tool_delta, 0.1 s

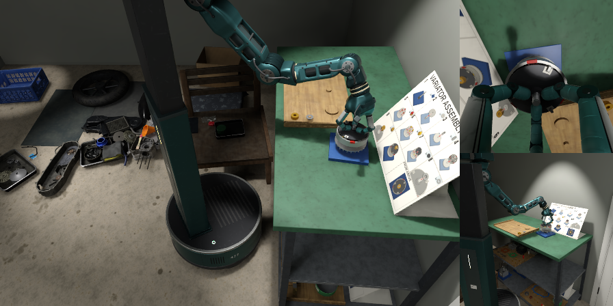R 389 858 917, 0 100 0, -62 -1 78, 20, tips 0 -19 136, 16 9 136, -15 9 136. Base. Camera 964, -4 72 69, 100 6 0

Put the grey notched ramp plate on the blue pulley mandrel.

R500500500500500500504t500498500i502501500m498501500 B500500500
